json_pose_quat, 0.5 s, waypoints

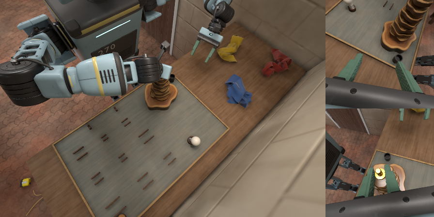R 391 57 271, -35 59 -73, 86 51 0, 21. L 418 291 204, 19 -68 -71, -96 -27 0, 70. Base. Camera 706 -228 794, -29 29 -91, 64 76 4
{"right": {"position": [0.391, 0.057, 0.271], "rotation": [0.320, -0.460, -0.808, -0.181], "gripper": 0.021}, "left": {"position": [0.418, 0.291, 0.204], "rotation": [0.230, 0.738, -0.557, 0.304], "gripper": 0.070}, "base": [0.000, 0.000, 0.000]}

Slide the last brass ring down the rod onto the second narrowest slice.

{"right": {"position": [0.392, 0.057, 0.271], "rotation": [0.318, -0.461, -0.809, -0.179], "gripper": 0.061}, "left": {"position": [0.417, 0.291, 0.204]}, "base": [-0.001, 0.000, 0.000]}
